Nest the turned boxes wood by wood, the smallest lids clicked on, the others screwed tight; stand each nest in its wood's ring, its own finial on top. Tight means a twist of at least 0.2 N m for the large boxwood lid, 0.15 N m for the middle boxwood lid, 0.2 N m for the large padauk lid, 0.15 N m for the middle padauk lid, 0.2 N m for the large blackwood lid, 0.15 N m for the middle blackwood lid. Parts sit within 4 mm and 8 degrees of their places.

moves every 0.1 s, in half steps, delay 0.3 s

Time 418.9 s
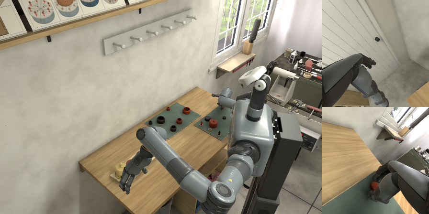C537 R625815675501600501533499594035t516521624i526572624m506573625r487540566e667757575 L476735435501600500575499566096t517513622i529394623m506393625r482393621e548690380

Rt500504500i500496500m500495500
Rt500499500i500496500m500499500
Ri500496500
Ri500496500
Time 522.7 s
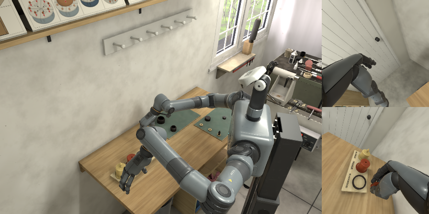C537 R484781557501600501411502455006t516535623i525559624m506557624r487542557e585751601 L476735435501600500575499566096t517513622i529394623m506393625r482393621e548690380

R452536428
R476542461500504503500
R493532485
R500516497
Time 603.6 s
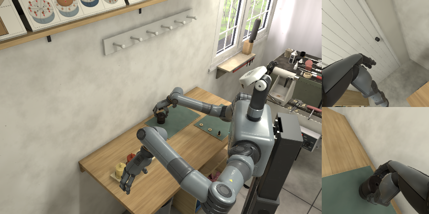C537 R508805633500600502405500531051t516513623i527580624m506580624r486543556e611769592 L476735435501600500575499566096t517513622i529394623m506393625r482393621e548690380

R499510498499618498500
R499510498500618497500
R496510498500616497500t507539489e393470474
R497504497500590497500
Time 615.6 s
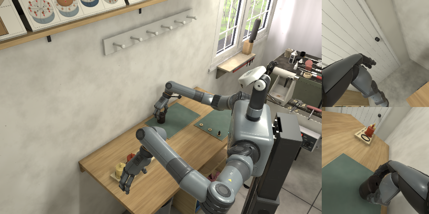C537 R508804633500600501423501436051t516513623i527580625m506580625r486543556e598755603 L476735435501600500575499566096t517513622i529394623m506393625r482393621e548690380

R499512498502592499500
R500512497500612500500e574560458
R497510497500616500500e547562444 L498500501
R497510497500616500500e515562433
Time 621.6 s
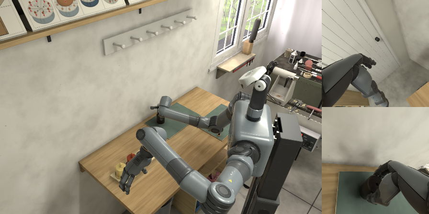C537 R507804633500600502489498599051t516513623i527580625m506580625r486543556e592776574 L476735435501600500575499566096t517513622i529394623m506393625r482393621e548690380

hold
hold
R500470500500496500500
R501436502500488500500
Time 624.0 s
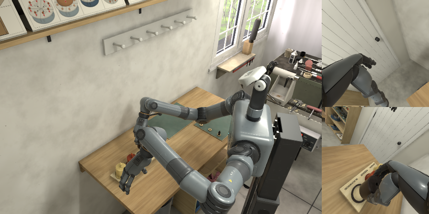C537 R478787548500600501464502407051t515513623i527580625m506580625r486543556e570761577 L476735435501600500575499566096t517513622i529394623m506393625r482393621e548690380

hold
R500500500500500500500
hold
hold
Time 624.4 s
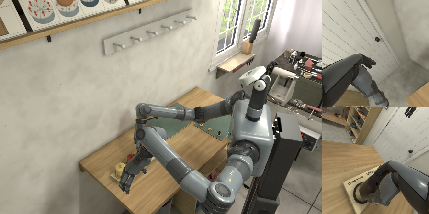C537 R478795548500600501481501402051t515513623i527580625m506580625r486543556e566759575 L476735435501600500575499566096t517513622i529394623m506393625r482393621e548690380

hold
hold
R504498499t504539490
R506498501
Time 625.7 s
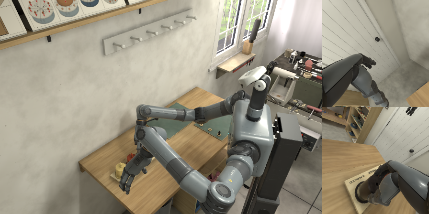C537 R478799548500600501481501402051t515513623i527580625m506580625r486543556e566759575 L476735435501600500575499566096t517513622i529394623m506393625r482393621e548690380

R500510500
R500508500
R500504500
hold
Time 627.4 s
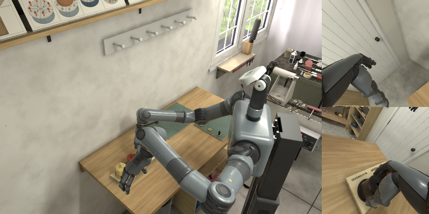C537 R478805549500600501481501402070t516503623i527589625m506590625r487540561e567760574 L476735435501600500575499566096t517513622i529394623m506393625r482393621e548690380

hold
Rr500500501
hold
hold
R501484502
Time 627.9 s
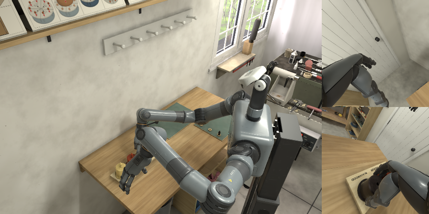C537 R478805549500600501481501402069t516504623i527589625m506589625r487540567e567760574 L476735435501600500575499566096t517513622i529394623m506393625r482393621e548690380

R504458505
R523444528500498500500
R550450565
R575468589499496498500e558516546
R588484598499496498500
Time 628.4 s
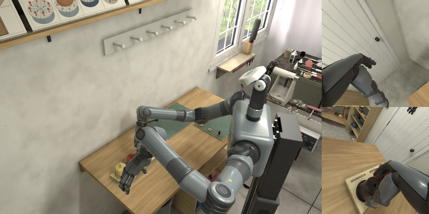C537 R480797551500600501482501402069t516504623i527589625m506589625r487540567e568760577 L476735435501600500575499566096t517513622i529394623m506393625r482393621e548690380

R594496596499496498500
R597502591499496498500e588500560
R601502583499496498500e597486565
R607502578500496497500e603476563
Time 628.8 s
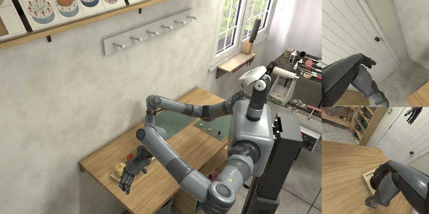C537 R495792568499600501484501401069t516504623i527589625m506589625r487540567e579763585 L476735435501600500575499566096t517513622i529394623m506393625r482393621e548690380

R614502570500496497500e608478546
R619502563499496498500e614468541
R622502555499496498500e618464530
R626500547499496498500
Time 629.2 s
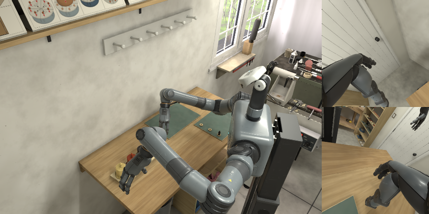C537 R518792586500600501487501401068t516504623i527589625m506589625r487540567e600761598 L476735435501600500575499566096t517513622i529394623m506393625r482393621e548690380

R628500537499496498500
R629502529e620458495
R631502522500496497500e618452486
R632500513500494497500e611466466
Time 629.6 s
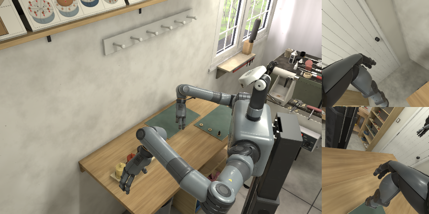C537 R548792598500600500490500400068t516504623i527589625m506589625r487540567e632754603 L476735435501600500575499566096t517513622i529394623m506393625r482393621e548690380

R633502505e611456456
R634502497499496498500e609446447
R633508489e599458432
R628520483500496497500
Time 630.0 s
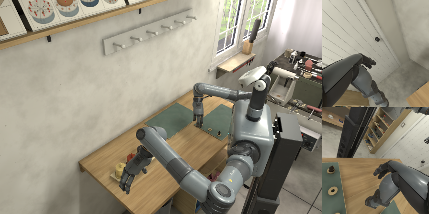C537 R577792601500600501493501400068t516504623i527589625m506589625r487540567e658744597 L476735435501600500575499566096t517513622i529394623m506393625r482393621e548690380

R603534483
R561546489
R527544496499498498500e508516475
R507526499
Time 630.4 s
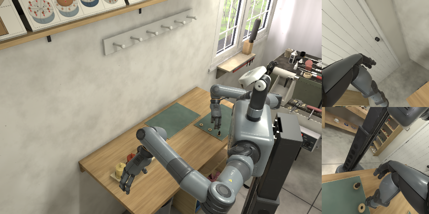C537 R601795599500600501496501400068t516504623i527589625m506589625r487540567e674738585 L476735435501600500575499566096t517513622i529394623m506393625r482393621e548690380

R500510500
hold
hold
R503510500t500503500i500498500m500497500
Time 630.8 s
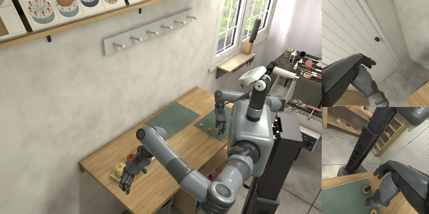C537 R606803598501600500497500400068t516504623i527589625m506589625r487540567e677739578 L476735435501600500575499566096t517513622i529394623m506393625r482393621e548690380

R503522500t500509500i499492500m500492500
R501526502t500512500i499488500m500488500
R498526501t500512500i499488500m500488500
R499524498t500510500i499488500m500488500
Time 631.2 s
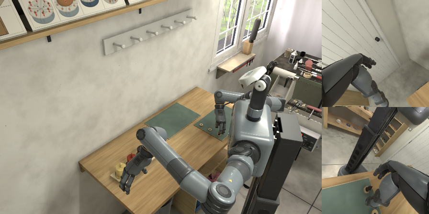C537 R607804598501600500497500400065t516506623i527587625m506588625r487540567e677740579 L476735435501600500575499566096t517513622i529394623m506393625r482393621e548690380

R502522499t500509500i499495500m500495500
R500518500t500502500i500495500m500495500
R500514500t500502500m500497500
R500510500t501502499m500498499
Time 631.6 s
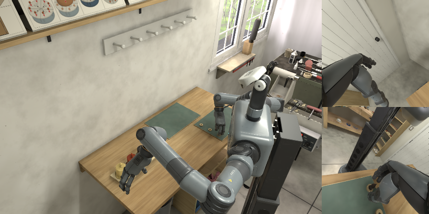C537 R607811598501600500497500400034t516521624i526571625m506572625r487540567e676741579 L476735435501600500575499566096t517513622i529394623m506393625r482393621e548690380

R500508500t501514497i499493498m500493497r500500498
Rt501500500i500499500m500499500r500501500
Rt501507499i500496499m500496499r500500499
Rt500496502i500503501m500503502r500500501
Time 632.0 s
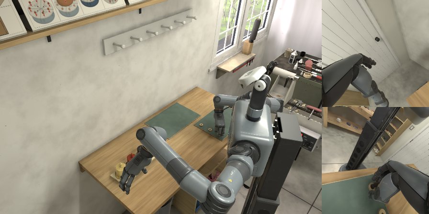C537 R607813598501600500497500400028t517524623i525569625m506569624r487540567e676742579 L476735435501600500575499566096t517513622i529394623m506393625r482393621e548690380

Rt499497501
Rt499498501i500499501m500499501
Rt500505500i500495500m500495500
Ri499494500m500494500
Rt500505500i499494500m500495500
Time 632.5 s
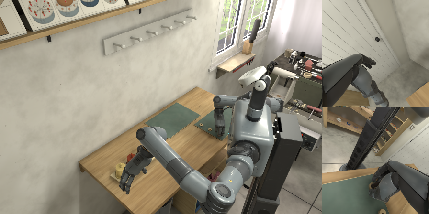C537 R607813598501600500497500400025t517526624i525568625m506568625r487540567e676742579 L476735435501600500575499566096t517513622i529394623m506393625r482393621e548690380

Rt500504500i499494500m500494500
Rt500504500i499494500m500494500
Rt500504500i499493500m500494500
Rt500503499i500497499m500498499
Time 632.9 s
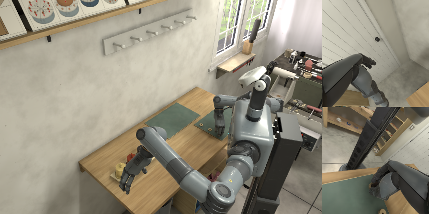C537 R607813598501600500497500400011t517532624i525559625m506560625r487540567e676742579 L476735435501600500575499566096t517513622i529394623m506393625r482393621e548690380

Rt501509497i500495497m500496497r500500498
Rt501516494i499493496m500494495r500500497
Rt501511497i500495498m500495498r500500497
Rt501509497m500495498r500500497
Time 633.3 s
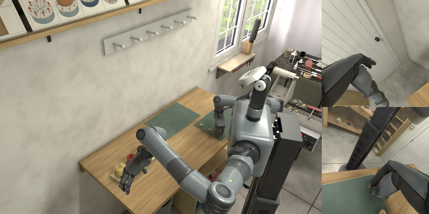C537 R607813598501600500497500400008t517533624i524557626m506558625r487540567e676742579 L476735435501600500575499566096t517513622i529394623m506393625r482393621e548690380

Rr500500497
Rr500500497
hold
R500496500r500500497
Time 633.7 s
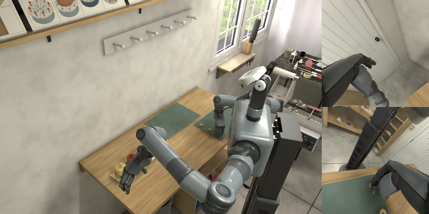C537 R607813598501600500497500400007t517535623i524557625m506559625r487540562e676742579 L476735435501600500575499566096t517513622i529394623m506393625r482393621e548690380

R500474500
R501448502
R501416502r500501498
R497392500t501510497i500494498m500494497
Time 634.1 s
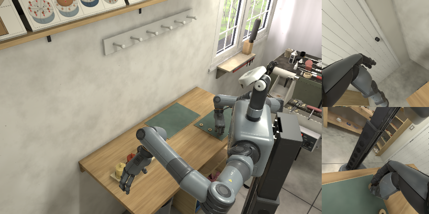C537 R607811598501600500497500400007t517535623i524557625m506559625r487540559e676742579 L476735435501600500575499566096t517513622i529394623m506393625r482393621e548690380

R478392502500500500500t501512496i499493497m500493496r500501499
R452406508t501513495i499492497m500492496r500502499
R416440511
R386472513t501513496i499493498m500493497e428484595
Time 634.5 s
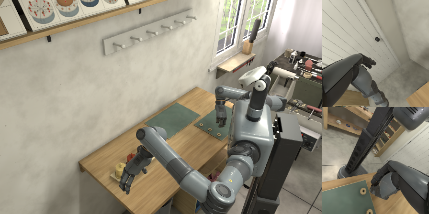C537 R605790598500600501497501400006t517535623i524557625m506558624r487541557e678737580 L476735435501600500575499566096t517513622i529394623m506393625r482393621e548690380

R374490507e416464602
R375498502e409472587
R374498494500500503500e399486572
R373498487e393488562
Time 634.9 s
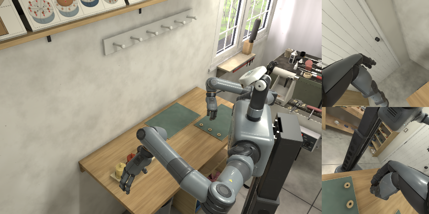C537 R586781600501600501497501400006t517535623i524556625m506558624r486543556e668736593 L476735435501600500575499566096t517513622i529394623m506393625r482393621e548690380

R375500480
R376500475
R377498469500500503500
R379498462
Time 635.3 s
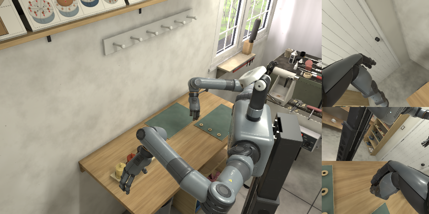C537 R559781598501600501497501400006t517535623i524556625m506558624r486543556e645731610 L476735435501600500575499566096t517513622i529394623m506393625r482393621e548690380

R382500454
R386500446
R388498439
R390498432
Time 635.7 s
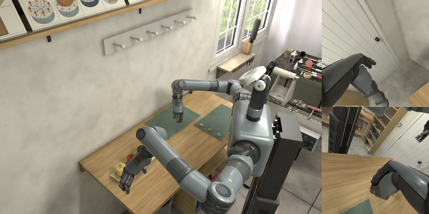C537 R530781590501600501497501400006t517535623i524556625m506558624r486543556e614737614 L476735435501600500575499566096t517513622i529394623m506393625r482393621e548690380

R395500428
R398500423
R403500416
R408502412
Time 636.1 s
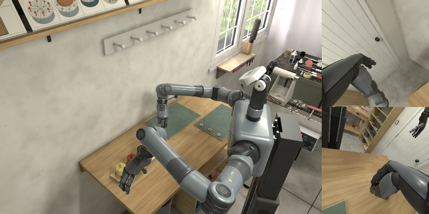C537 R509781578501600500496501400006t517535623i524556625m506558624r486543556e595742610 L476735435501600500575499566096t517513622i529394623m506393625r482393621e548690380

R412510412e415508430
R422522414
R447536435
R471542464
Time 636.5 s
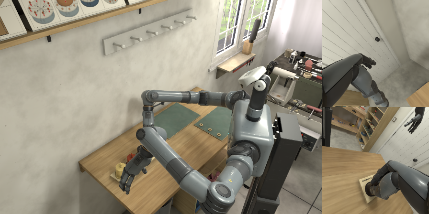C537 R488782560501600500496500400006t517535623i524556625m506558624r486543556e574743598 L476735435501600500575499566096t517513622i529394623m506393625r482393621e548690380

R489530486
R499512498
R502504499501500502500t500511497i500494498m500494498
Rt500508498i500495498m500495498
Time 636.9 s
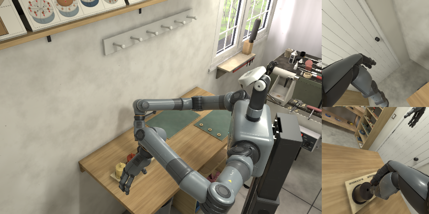C537 R478789548501600501496501400006t517535623i524556625m506558624r486543556e562745586 L476735435501600500575499566096t517513622i529394623m506393625r482393621e548690380

hold
R500500500
R501502502503500500500t501509497i500496498
R502512499518500500500
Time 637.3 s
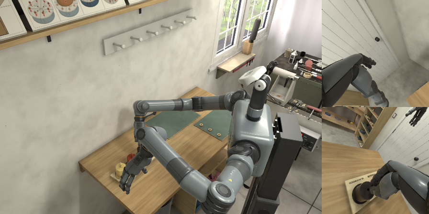C537 R478790548500600501496501400007t517534623i524556625m506558625r486543556e562745585 L476735435501600500575499566096t517513622i529394623m506393625r482393621e548690380

R501522494536500499500
R500522490540500498500t501509497m500494497
R500518490533500499500t501510497i500494498
R501514494518500500500t501511496
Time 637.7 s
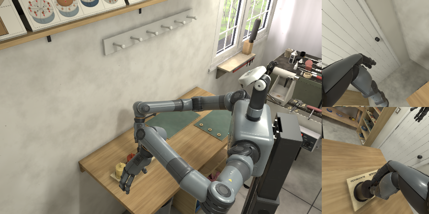C537 R478792549500599511496511401006t517535623i524557624m506558625r486543556e562745585 L476735436501600500575499566096t517513622i529394623m506393625r482393621e548690380

R499508498
R502504499
R500502497t501511497
R501502494t500508498i500495499m500495498
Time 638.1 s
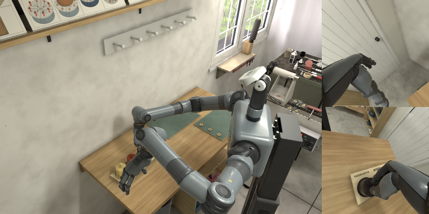C537 R478796548501595530496530405006t517535623i524557624m506558624r486543556e559744583 L476735435501600500575499566096t517513622i529394623m506393625r482393621e548690380

R501502494497500500500
R500500503484500500500
R500500510469498500500
R500502516462500500500
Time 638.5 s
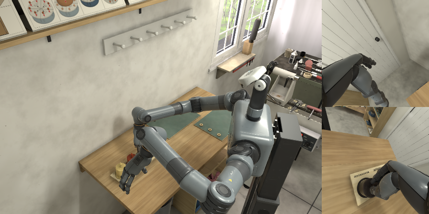C537 R478796547501596529496529405007t517534623i524556625m506558624r486543556e559744582 L476735435501600500575499566096t517513622i529394623m506393625r482393621e548690380

R500504516463500502500
R500502510476500502500
hold
hold
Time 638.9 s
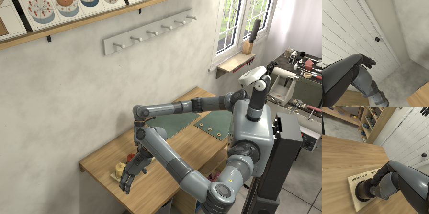C537 R478797548500600508496508400007t517534623i524556625m506558625r486543556e561746583 L476735435501600500575499566096t517513622i529394623m506393625r482393621e548690380

hold
R500502500t501507498i500497499m500496498
R500506500t500502499i500499499m500499499
Rt500499500i500501500m500501500
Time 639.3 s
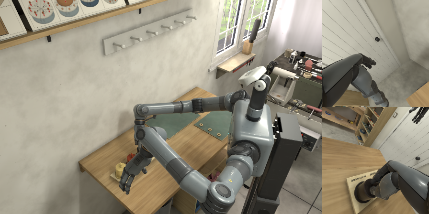C537 R478797549500600500496500400007t517534623i524556625m506558625r486543556e562747584 L476735435501600500575499566096t517513622i529394623m506393625r482393621e548690380

Rt500499500i500501500m500501500
Rt500498500i500502500m500502500
R500494500t500498500i500503500m500503500
R501470502t500494500i501507500m500506500r500499502
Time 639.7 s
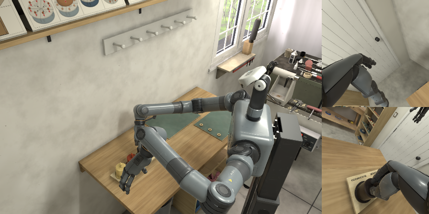C537 R478798549500600501496501400009t517533623i524558625m506560625r486543556e562747584 L476735435501600500575499566096t517513622i529394623m506393625r482393621e548690380

R501438502500498500500t500489500i501513500m500511500r500498506
R503406497500492500500t500485500i502516500m500514500r500497506
R512388490502488499500t500483500i502518500m500517500r500498506
R542410463502484499500t500486500i501514500m500514500r500499505
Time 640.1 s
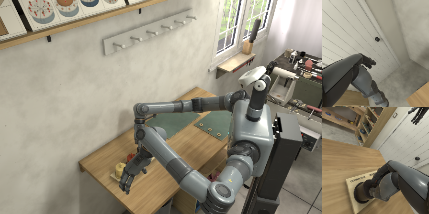C537 R478793549500600500497500400019t517528623i525563625m506564625r486542557e562747584 L476735435501600500575499566096t517513622i529394623m506393625r482393621e548690380

R573446438500484500500t500492500m500508500e523504525
R592476423499484498500
R595494420500484497500r500500501
R578502434500488497500
